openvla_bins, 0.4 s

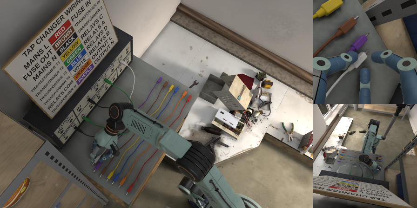R -252 224 1215, -47 78 42, -88 -38 -28, 25, tips 0 -21 147, 17 10 147, -17 10 147. Base. Camera 1246, 7 -39 -92

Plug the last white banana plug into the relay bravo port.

127 130 133 128 128 128 45 128 128 128 128 128 128 128 128 128 128 128 128
